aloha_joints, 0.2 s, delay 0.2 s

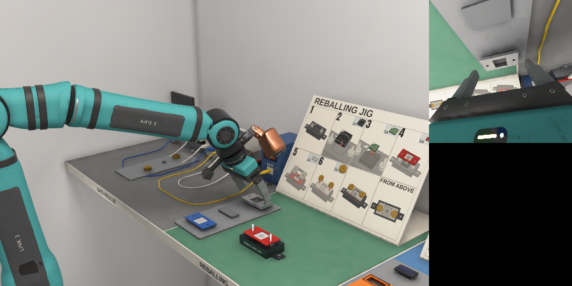R joints 36 -14 121 8 46 -16, 514 -304 53, 43 -19 -88, 41 91 0, 100. Camera -670 -911 632, 81 50 -31, 51 -86 -4
[0.631, -0.241, 2.105, 0.138, 0.797, -0.283, 0.91]

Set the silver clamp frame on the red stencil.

[0.627, -0.221, 2.117, 0.141, 0.766, -0.286, 0.91]
